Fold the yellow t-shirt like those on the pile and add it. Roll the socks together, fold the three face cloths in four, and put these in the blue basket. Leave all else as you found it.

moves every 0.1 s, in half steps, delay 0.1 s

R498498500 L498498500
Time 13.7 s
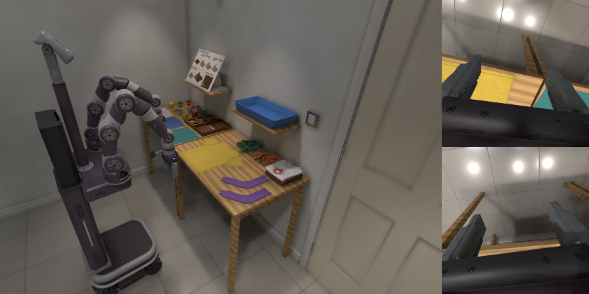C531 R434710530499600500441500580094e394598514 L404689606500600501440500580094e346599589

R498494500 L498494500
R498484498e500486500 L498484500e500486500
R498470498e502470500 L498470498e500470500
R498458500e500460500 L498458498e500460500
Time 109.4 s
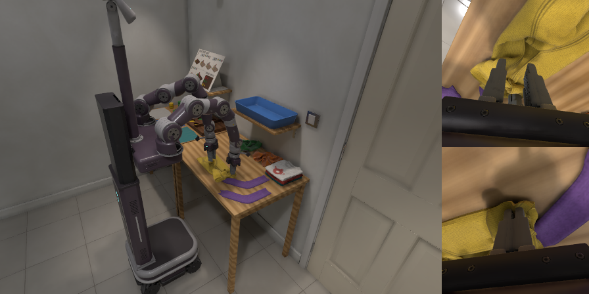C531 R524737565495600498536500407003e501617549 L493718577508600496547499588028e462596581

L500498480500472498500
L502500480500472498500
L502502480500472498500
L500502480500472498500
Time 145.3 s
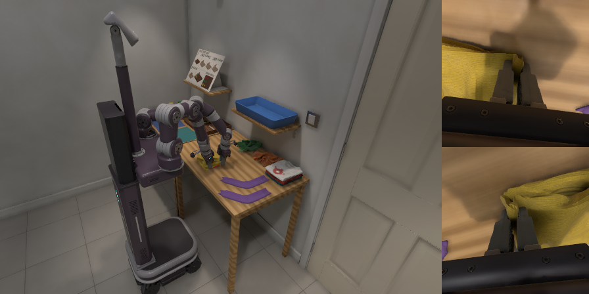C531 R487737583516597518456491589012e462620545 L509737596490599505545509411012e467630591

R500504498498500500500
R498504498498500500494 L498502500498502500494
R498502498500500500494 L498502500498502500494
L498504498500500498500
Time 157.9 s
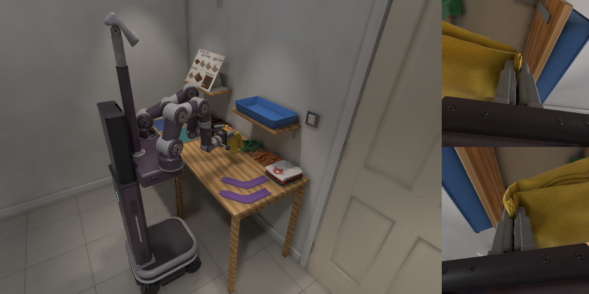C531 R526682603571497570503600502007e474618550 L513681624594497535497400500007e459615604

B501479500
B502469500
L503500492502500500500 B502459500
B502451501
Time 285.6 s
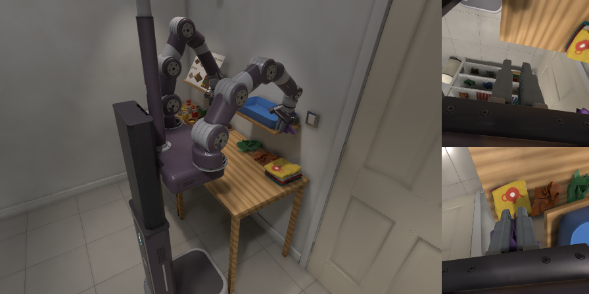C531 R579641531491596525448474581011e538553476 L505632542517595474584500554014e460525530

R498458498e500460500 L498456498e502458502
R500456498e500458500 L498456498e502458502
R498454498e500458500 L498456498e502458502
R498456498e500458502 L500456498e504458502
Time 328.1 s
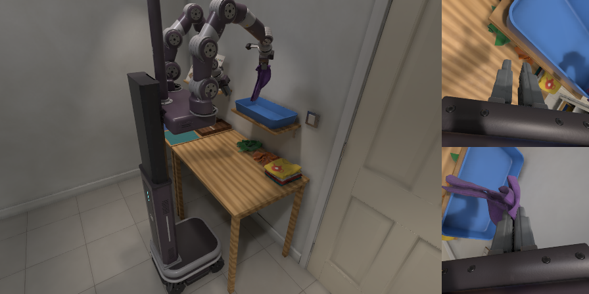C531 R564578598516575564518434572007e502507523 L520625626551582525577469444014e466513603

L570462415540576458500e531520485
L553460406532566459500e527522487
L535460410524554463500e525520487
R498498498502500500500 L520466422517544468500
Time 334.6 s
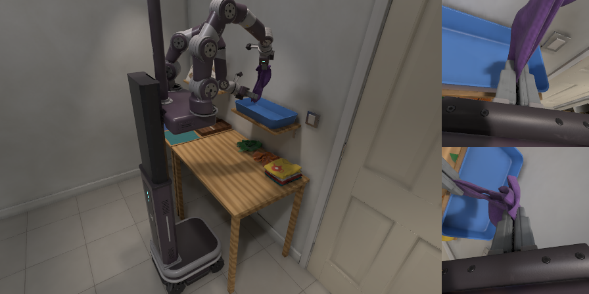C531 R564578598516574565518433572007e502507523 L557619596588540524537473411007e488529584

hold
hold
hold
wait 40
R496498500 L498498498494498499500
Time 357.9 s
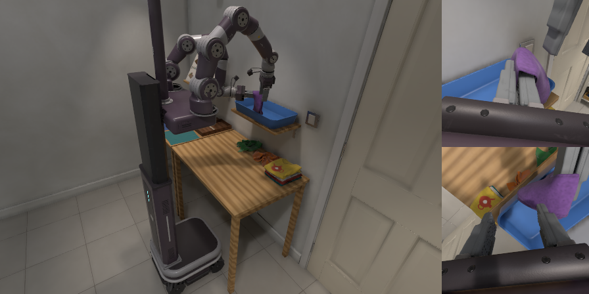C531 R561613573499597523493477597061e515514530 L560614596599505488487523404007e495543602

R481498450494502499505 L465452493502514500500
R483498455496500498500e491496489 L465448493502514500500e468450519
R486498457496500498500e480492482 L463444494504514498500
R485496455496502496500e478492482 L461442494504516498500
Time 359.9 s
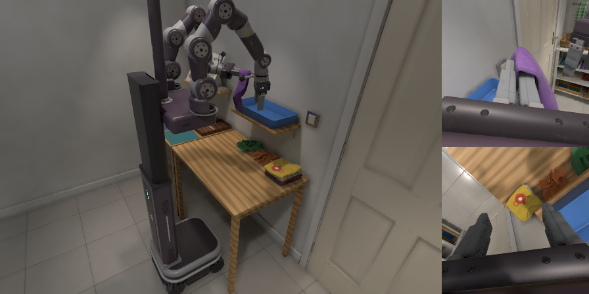C531 R550612540504599513496487599074e501507516 L539584592591506460460530413007e469515608

R531504489495510488500
R555506484494514480500
R581504482495518472500
R601500484496522464500
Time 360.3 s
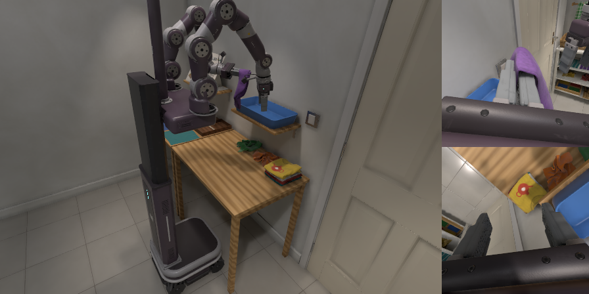C531 R557613538513599510501490600074e503508516 L539584592591506460460530413007e469515608

R616494490504524457500
R625488506515522452500
R623484528527518453500
R616480551540510456500 L496498500
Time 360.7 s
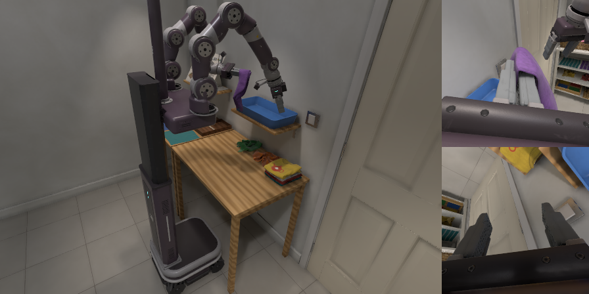C531 R582613536542591509514484598074e511512518 L539584592591506460460530413007e469515607

R600478576553500465500
R569484610568484481500e573530507
R529494634576470498500
R480506639578458518500
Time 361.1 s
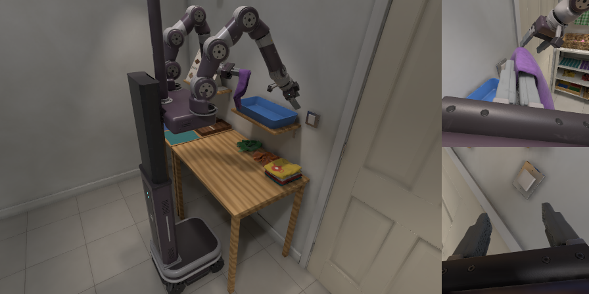C531 R604610553561570538508447584074e526515520 L539584593592506460460530413007e468515607

R430516626572450541500
R389524599562446562500
R368526563550444577500
R356524526535442587500
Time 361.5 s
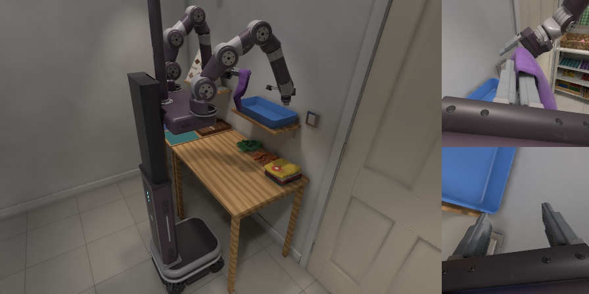C531 R592613580524549584508413549074e541528523 L539584592591506460460530413007e468515607

R359518492519444589500
R370512469506448584500
R391508455497452575500
R413502452492458563500
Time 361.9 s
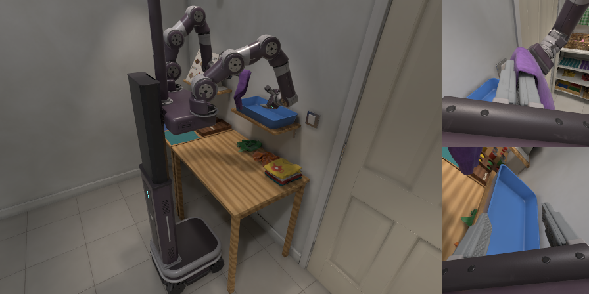C531 R564618581463529588545423545074e551541523 L539584592591506460460530413007e468515607

R436498458491468549500
R459498468493478533500
R478498482496486517500
hold
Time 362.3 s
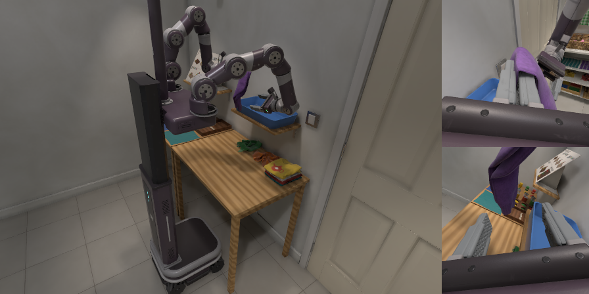C531 R550618572436515575558446561074e555549522 L539584592591506460460530413007e468515607

R494498501
hold
hold
hold
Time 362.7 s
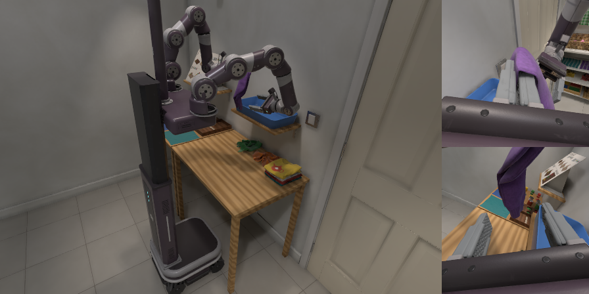C531 R549618571433514573557448563074e555550523 L539584592591506460460530413007e468515607

hold
hold
hold
hold
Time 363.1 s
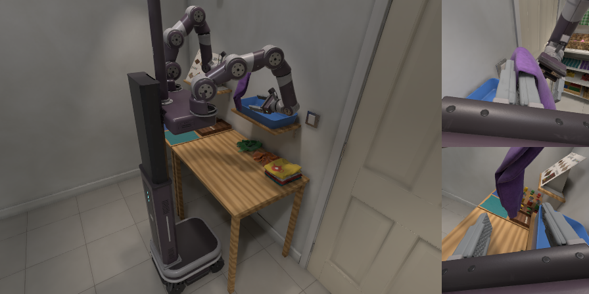C531 R549618571433514573557447563074e555550523 L539584592591506460460530413007e468515607

hold
hold
hold
hold
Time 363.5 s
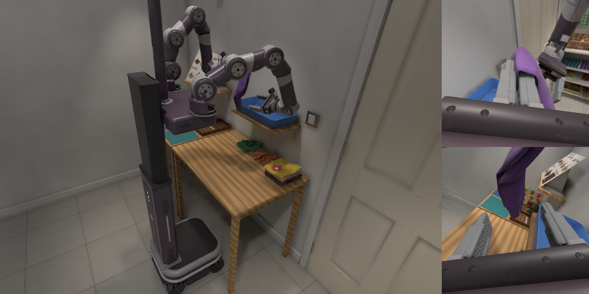C531 R549618571433514573557447563074e555550523 L539584592591506460460530413007e468515607

hold
hold
hold
R494500501498504502500
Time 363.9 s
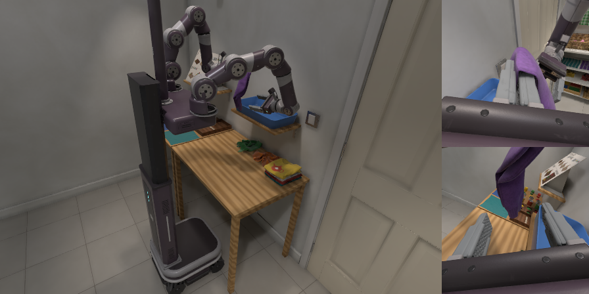C531 R549618571433514573557447563074e555550523 L539584592591506460460530413007e468515607

R488502505498508504503
R481506508497514508500
R475510511493518511500
R475510513493520513500
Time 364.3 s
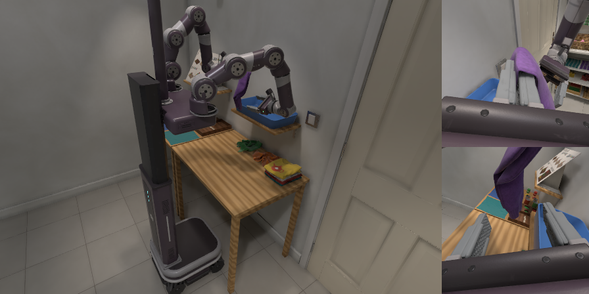C531 R546619573438513578565452559077e555549522 L539584592591506460460530413007e468515607

R473510513493520513500
R473512513493520513500
R475512513493520513500
R475512513493520513500
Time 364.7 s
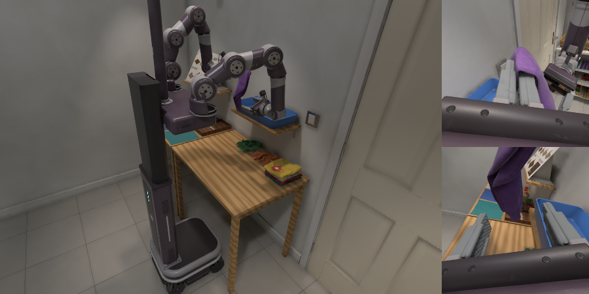C531 R541622576450511586578462550077e554549522 L539584592591506460460530413007e468515607

R475510511493520511500e505502506 Le498500500
R475512511493520511500
R475512511493522513503
R473512511493522513500
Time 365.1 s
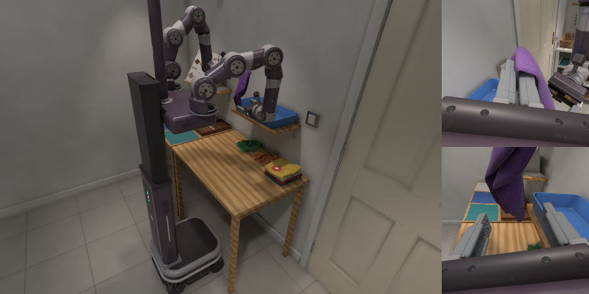C531 R536625578463511592588472539077e554549524 L539584592591505460460530413007e468515607

R473512513495520513500
R473512513495520513500
R475512511493520513500
R481508508495514509500
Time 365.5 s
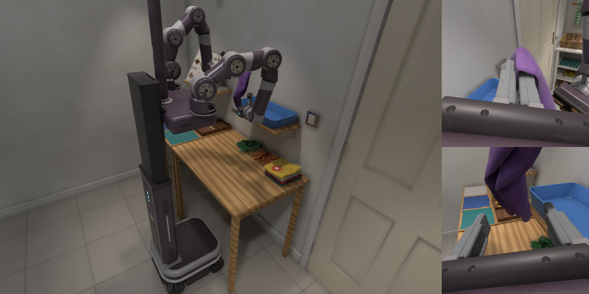C531 R531628581477512596595482525080e554552527 L539584592591506460460530413007e468515607

R486506503496510504500
hold
hold
hold
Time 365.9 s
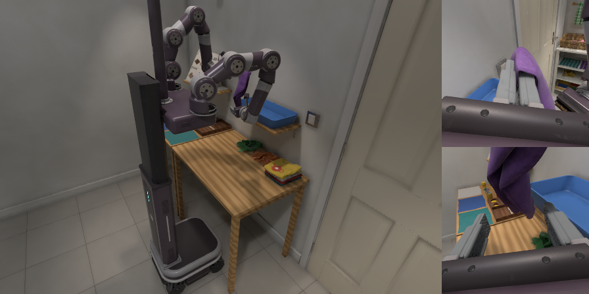C531 R529629582482514597597486519080e553554529 L539584592591506460460530413007e468515607

R499498506500502500500
R499500512500504500500
R500502522500508500500
R501504528500512500497
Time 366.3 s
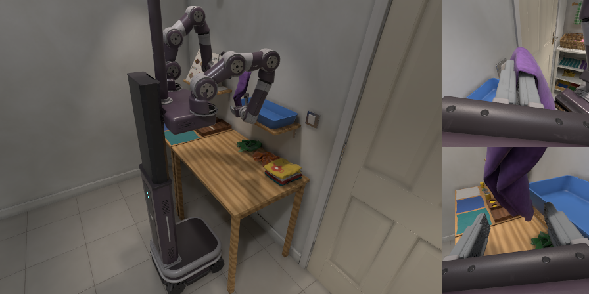C531 R529629584485514598597486517080e553554531 L539584592591506460460530413007e468515607

R501504532500514500500
R503504532500514500500
R503504532500514500500
R503504528502514500500
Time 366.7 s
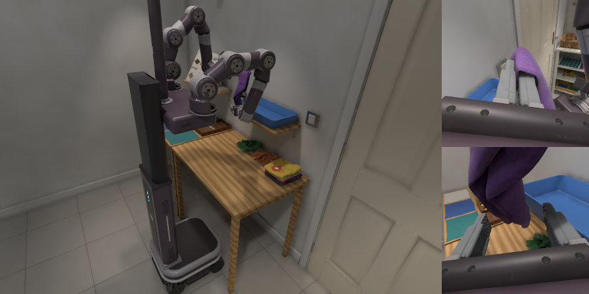C531 R530631591494514599599486508077e550556540 L539584592591506460460530413007e468515607

R502504522502512500500
R501502514500508500500
hold
R498498500
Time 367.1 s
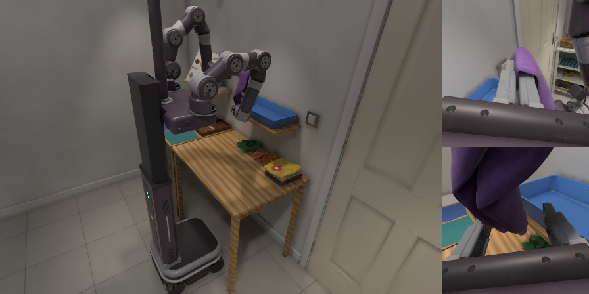C531 R531632596501514599599487501077e547558547 L539584593591506460460529413007e468515607

hold
R498498498500500500485
hold
hold
hold
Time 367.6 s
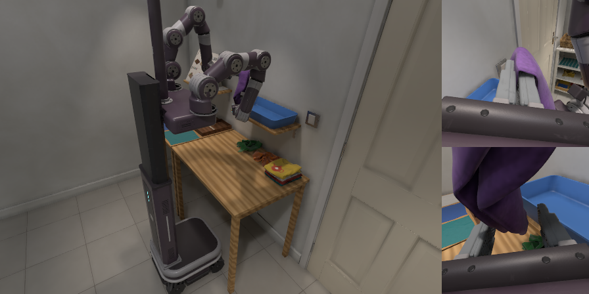C531 R531632596501514599599487501062e547558547 L539584592591506460460530413007e468515607

R498498500500500500485
hold
hold
hold
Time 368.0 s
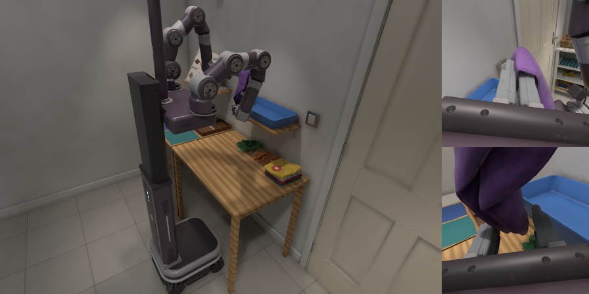C531 R531632596501514599599487501047e546558547 L539584592591506460460530413007e468515607

R498500498500500500486
hold
R498498498
hold
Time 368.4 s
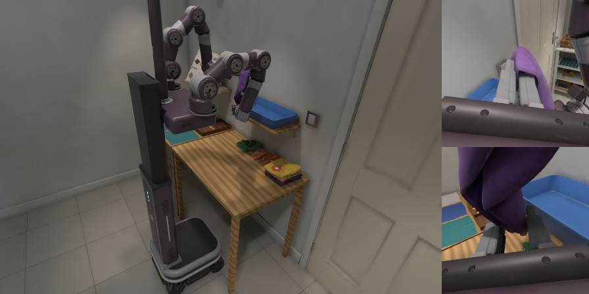C531 R531632596501514599599487501033e546558547 L539584592591506460460530413007e468515607

R498498498500500498486
hold
hold
hold
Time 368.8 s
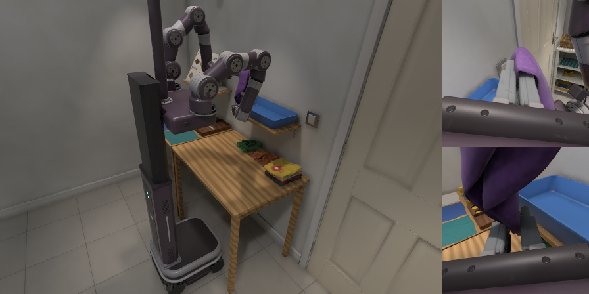C531 R531632596501514599599486501019e546558547 L539584592591506460460530413007e468515607

R498498500500500500490
hold
R498498498500500500497
hold
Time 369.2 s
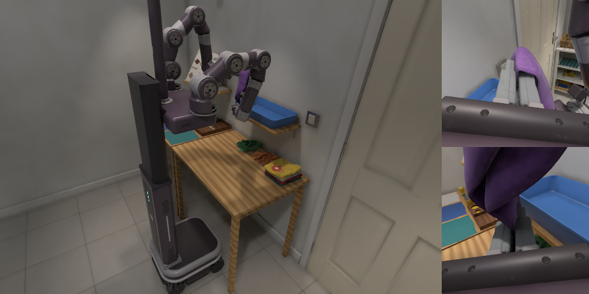C531 R531632596501514599599486501009e546557547 L539584592591506460460530413007e468515607

hold
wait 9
R501498506502496496500
R503498512501490492500
R508498519501480488500
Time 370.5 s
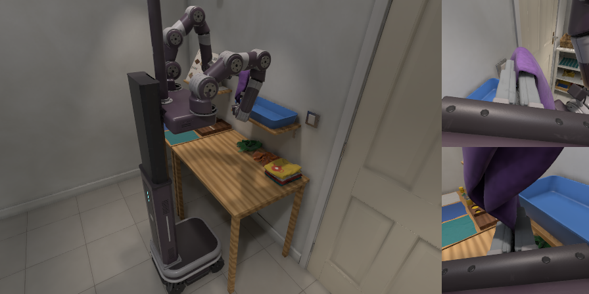C531 R531632596500514599599485502008e546557547 L539584592591506460460530413007e468515607

R513496527502472482500
R513494529502470478500
R513492529504470478500
R513488527504468480500
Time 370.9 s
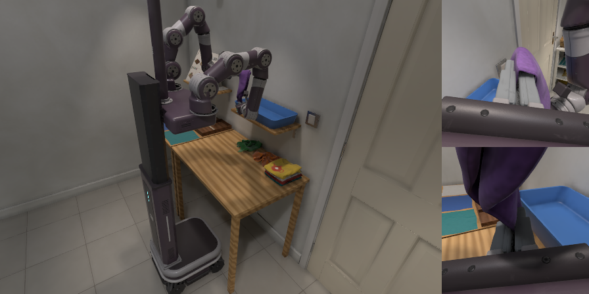C531 R534631602483514598594473520008e547555547 L539584592591506460460530413007e468515607

R511488525506468479500
R510488523508470477500
R510486521508472477500
R510484521510472479500
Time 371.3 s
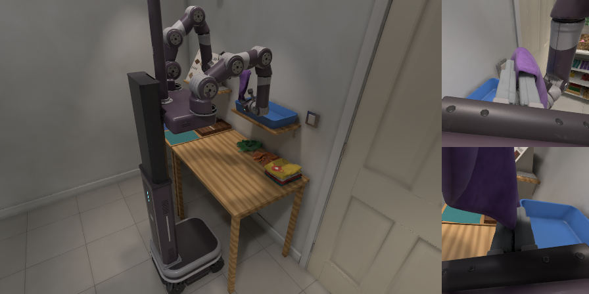C531 R537629608463513592581457539008e547554547 L539584592591506460460530413007e467515607

R510484519512472479500
R510480519512472479500
R510478519514472479500
R510476519516474478500
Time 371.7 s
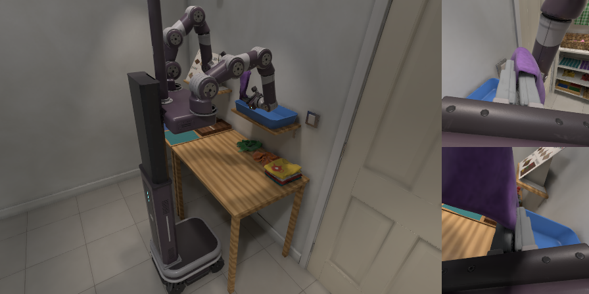C531 R540626612446514583563441551008e548555549 L539584592591506460460530413007e467515607

R510474519518476478500
R510472521520476478500
R512470521520478478500
R512466523522482478500
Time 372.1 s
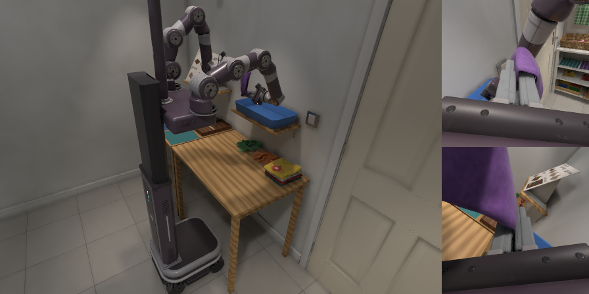C531 R543621617433514573541425552008e547558552 L539584592591506460460530413007e467515607

R513462525526486477500
R513456525528488477500
R510456523526488477500
R510452521528490475500
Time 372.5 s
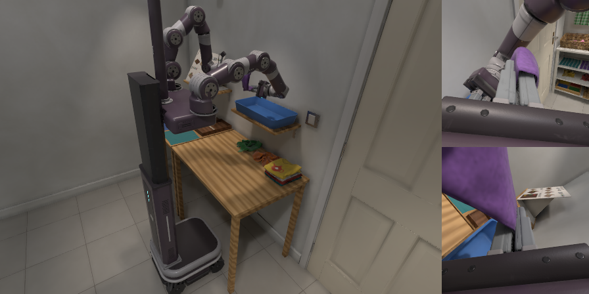C531 R546613622426513566521411541008e547560554 L539584593591506460460529413007e467515607

R510450519528494475500
R508448515530496477500
R507446511530496477500
R507444507530496477500
